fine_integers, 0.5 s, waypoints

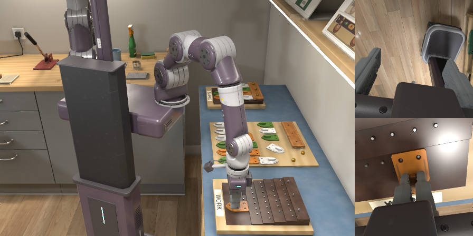R -159 -495 41, 0 1 -100, -94 -35 -1, 11. L 364 378 263, 0 0 -100, 0 -100 0, 94. Base. Camera -1066 -697 849, 81 35 -47, 39 -92 -3
-15888,-49526,4058,-25760,17831,19,1090,36367,37751,26302,31410,-13,37,9400,0,0,0

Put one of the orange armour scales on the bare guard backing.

-15846,-49483,3833,-25768,17839,21,0,36362,37771,26296,31405,-13,33,9400,10,4,5
